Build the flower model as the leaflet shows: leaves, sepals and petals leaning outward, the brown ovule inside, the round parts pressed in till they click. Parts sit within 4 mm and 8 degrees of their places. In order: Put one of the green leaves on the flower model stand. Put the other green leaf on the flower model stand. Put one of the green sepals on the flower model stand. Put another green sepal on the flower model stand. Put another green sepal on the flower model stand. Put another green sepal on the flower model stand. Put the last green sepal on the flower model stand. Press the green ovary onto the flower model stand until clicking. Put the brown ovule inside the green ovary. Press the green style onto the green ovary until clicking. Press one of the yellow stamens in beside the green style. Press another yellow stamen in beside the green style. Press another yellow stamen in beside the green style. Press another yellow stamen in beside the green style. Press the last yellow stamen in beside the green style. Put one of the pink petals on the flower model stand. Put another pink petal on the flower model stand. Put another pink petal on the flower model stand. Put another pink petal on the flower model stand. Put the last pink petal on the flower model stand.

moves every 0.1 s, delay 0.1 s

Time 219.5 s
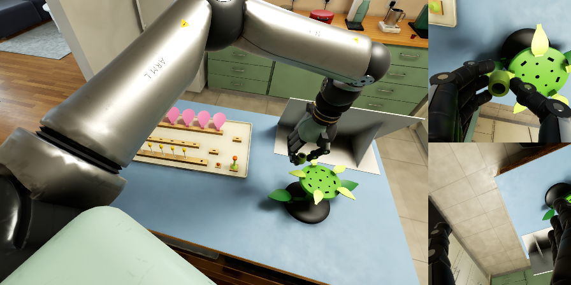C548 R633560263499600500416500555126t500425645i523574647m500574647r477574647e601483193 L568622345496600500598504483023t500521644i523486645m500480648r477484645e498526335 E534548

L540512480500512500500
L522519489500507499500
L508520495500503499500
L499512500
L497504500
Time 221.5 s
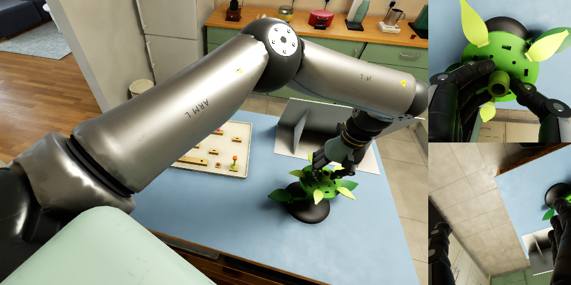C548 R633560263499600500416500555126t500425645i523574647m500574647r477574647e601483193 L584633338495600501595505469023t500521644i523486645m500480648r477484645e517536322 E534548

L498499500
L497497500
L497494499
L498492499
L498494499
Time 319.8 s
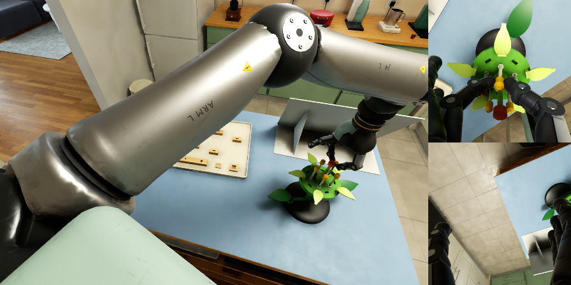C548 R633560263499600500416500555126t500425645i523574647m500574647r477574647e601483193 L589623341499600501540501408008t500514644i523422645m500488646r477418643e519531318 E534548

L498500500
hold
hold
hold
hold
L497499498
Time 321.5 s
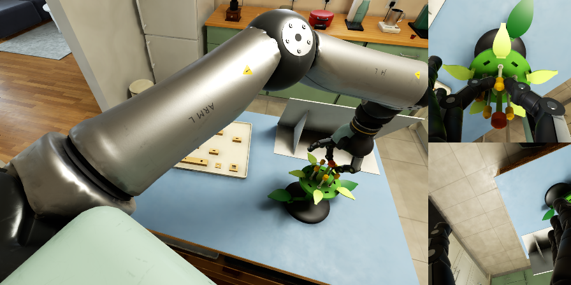C548 R633560263499600500416500555126t500425645i523574647m500574647r477574647e601483193 L589626341499600501540501409007t500513644i523422645m500488646r477421645e519533318 E534548

hold
L497500500t500493498m500511496r500501500
L497498500t500495499m500508497
L498496500t500497499i500498499m500506498r500498499e503505498
L498495500t500497499i500495498m500504498r500494498
Lt500497499i500492496m500503499r500491496
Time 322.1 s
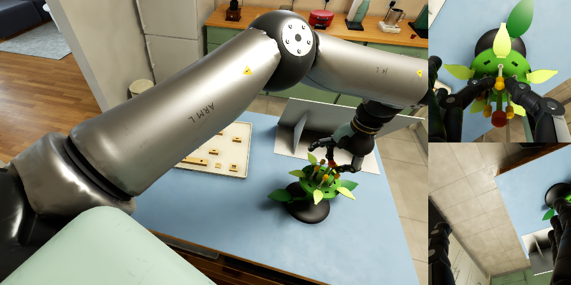C548 R633560263499600500416499555126t500425645i523574647m500574647r477574647e600483193 L589625341499600501540501408009t500514645i523421645m500488646r477421644e519533318 E534548

Lt500498499i500491495m500502499r500491495
L497497499i500491495r500492495
Lt500498499i500492495m500501499r500492495
Li500496497m500501500r500496497
Lt500499500i500502501m500501500r500502501
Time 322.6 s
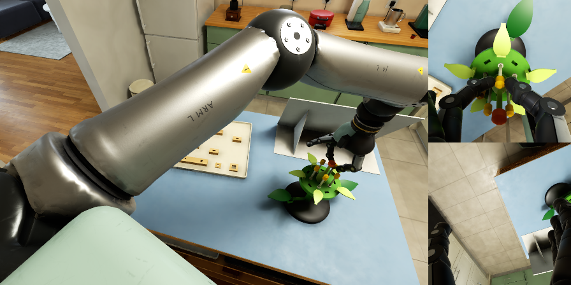C548 R633559263499600500416500555126t500425645i523574647m500574647r477574647e600483193 L589625341499600501540501408010t500515645i523409638m500487646r477408638e518533318 E534548

Lt500501500i500505503m500501500r500505503
Lm500499500
Lt500501500
Lt500501500m500498500
Lt500503500m500496500
Lt500506500i500495497m500495500r500495497
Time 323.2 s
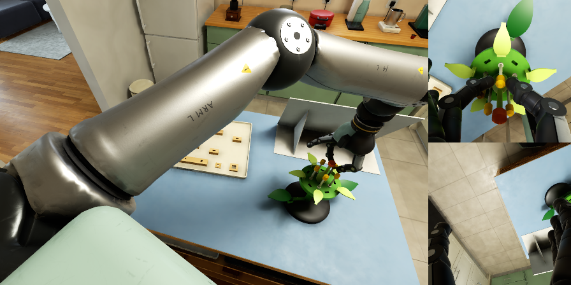C548 R633560263499600500416500555126t500425645i523574647m500574647r477574647e600483193 L589624341499600501540501408014t500517645i523413640m500485646r477413640e518533318 E534548

Lt500504499i500490494r500491494
Li500489493r500490493
L498498499i500491493r500491493
L498494499i500495495r500493495
L498490500i500496496r500495496
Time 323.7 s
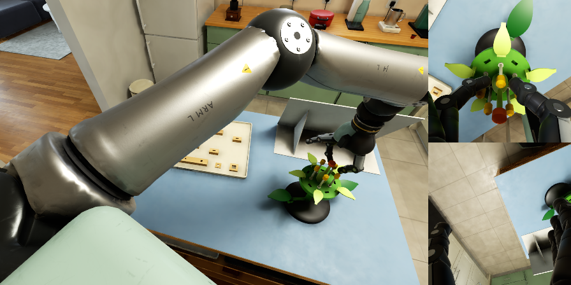C548 R633560263499600500416500555126t500425645i523574647m500574647r477574647e600483193 L589624341499600501540501408022t500521645i523401633m500481646r477401632e519533318 E534548

L498486500
L498484499i500496496
L498489499
hold
hold
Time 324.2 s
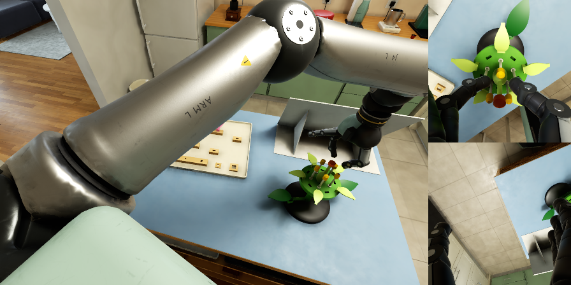C548 R633560263499600500416500555126t500425645i523574647m500574647r477574647e601483193 L589618341499600501540501408023t500521645i523402633m500481646r477398629e518529317 E534548

hold
L497499499i500496496
Lt500502502i500497498m500497501r500501501
Lt500515505i500503502m500484504r500508506
Lt500532505i500514508m500467504r500518512
Lt500546500i500521512m500454500r500524514
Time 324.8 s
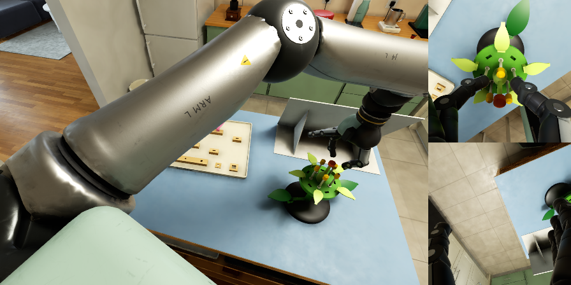C548 R633560263499600500416500555126t500425645i523574647m500574647r477574647e600483193 L589618341499600501540501408031t500525647i523402633m500476648r477400631e518529317 E534548

Lt500541496i500519510m500465497r500520511
Lt500528494m500476495
Lt500514496m500489497
Lt500506498
hold
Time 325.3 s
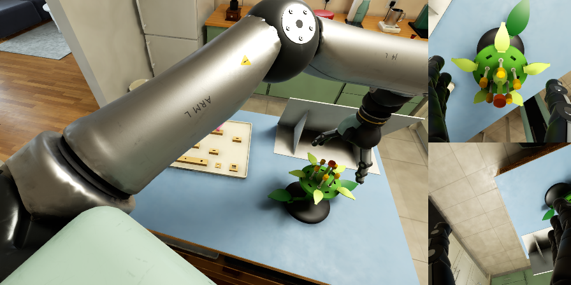C548 R633560263499600500416500555126t500425645i523574647m500574647r477574647e600483193 L589618341499600501540501408126t500573646i523425646m500428647r477425646e518529317 E534548

R498497500 L498497499
R498490500e501492504 L498490500e504495496
R498482499e501483504 L498482500e504486496
R498476499e500478504 L498476499e503481497
R497474499e499478505 L497475498e503480497
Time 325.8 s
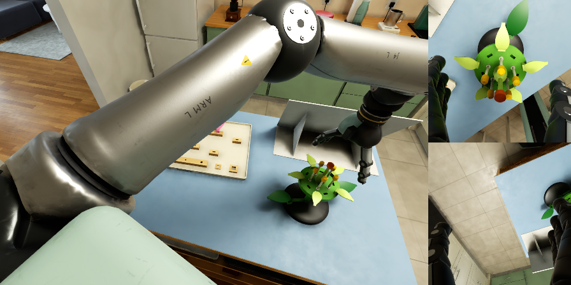C548 R633559263499600500416499555126t500425645i523574647m500574647r477574647e600482193 L589617341499600501540501409126t500576645i523426647m500426647r477426646e518529317 E534548

R498476499e500479504 L497476499e503481497
R498481500e503481504 L497481500e504484497
R498488500e505485503 L498488500e504489498
Re504492503
hold
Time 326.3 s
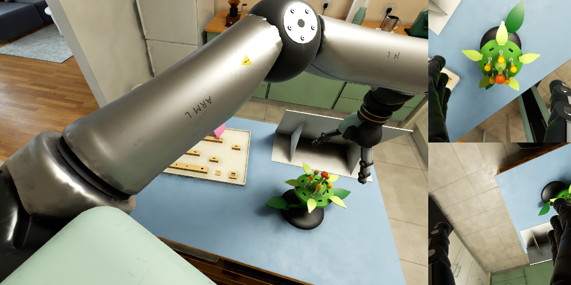C548 R633559263499600500416500555126t500425645i523574647m500574647r477574647e601482193 L589618341499600501540501408126t500576645i523426647m500426647r477426646e518529317 E534548

hold
hold
L497498499
R498498499 B499501498
B497504490
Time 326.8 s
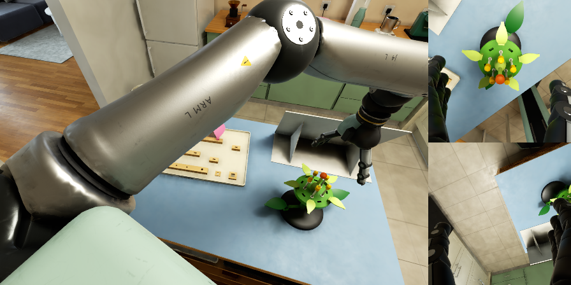C548 R633560263499600500416500555126t500425645i523574647m500574647r477574647e601483193 L589618341499600501540501408126t500576645i523426647m500426647r477426646e518529317 E534548

B495509477
B492514464
B488519453
B485523443
B484526434
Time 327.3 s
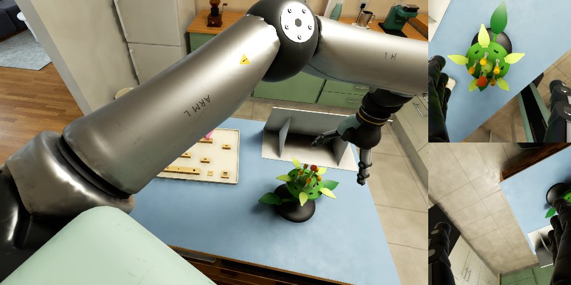C548 R633560263499600500416499555126t500425645i523574647m500574647r477574647e599482192 L589619341499600501540501408126t500576645i523426647m500426647r477426646e517529317 E534548

B484527430
B483529426
B482530425
R498499501 B483529428
B485527433
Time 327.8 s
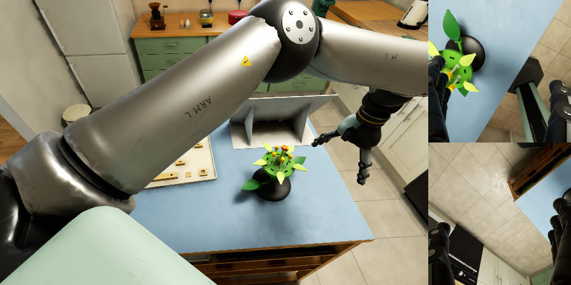C548 R633560263499600500416499555126t500425645i523574647m500574647r477574647e600483193 L589618341499600501540501408126t500576645i523426647m500426647r477426646e518529318 E534548

B486524439
B488519450
B491515461
B494510474
B497504487
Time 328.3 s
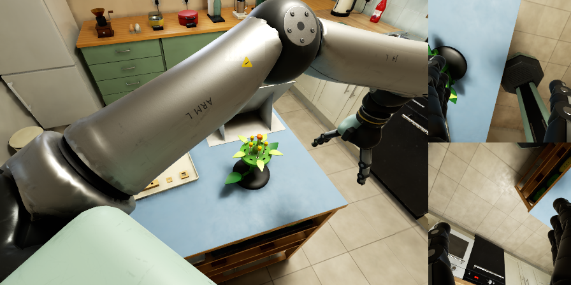C548 R634560264499600500416499555126t500425645i523574647m500574647r477574647e601483194 L590618341499600501540501408126t500576645i523426647m500426647r477426646e519530318 E534548

hold
hold
hold
hold
hold
